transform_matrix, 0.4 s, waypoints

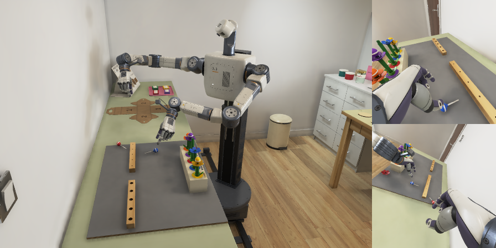R 470 -450 276, -10 16 -98, 84 54 0, 17, tips 15 24 125, 15 70 125, 6 43 74, -10 40 66, -21 39 60. L 602 -122 107, 35 -36 -86, -71 -70 0, 35, tips 15 -12 124, 15 -80 125, 6 -44 74, -10 -40 66, -21 -39 60. Base. Camera 1625 765 806, -75 -52 -41, -57 82 1
right matrix: -0.527 0.843 -0.105 0.470 0.827 0.537 0.165 -0.450 0.195 0.000 -0.981 0.276; gripper: 0.017; thumb: 0.015 0.024 0.125; index: 0.015 0.070 0.125; middle: 0.006 0.043 0.074; ring: -0.010 0.040 0.066; little: -0.021 0.039 0.060
left matrix: 0.604 -0.713 0.355 0.602 -0.618 -0.701 -0.357 -0.122 0.503 -0.004 -0.864 0.107; gripper: 0.035; thumb: 0.015 -0.012 0.124; index: 0.015 -0.080 0.125; middle: 0.006 -0.044 0.074; ring: -0.010 -0.040 0.066; little: -0.021 -0.039 0.060
base: 0.000 0.000 0.000

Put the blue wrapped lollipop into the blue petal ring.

right matrix: -0.528 0.843 -0.104 0.470 0.826 0.538 0.166 -0.450 0.196 0.002 -0.981 0.276; gripper: 0.018; ring: -0.010 0.040 0.065; little: -0.022 0.040 0.059
left matrix: 0.619 -0.656 0.432 0.587 -0.538 -0.754 -0.376 -0.151 0.572 0.000 -0.820 0.061; index: 0.015 -0.081 0.125
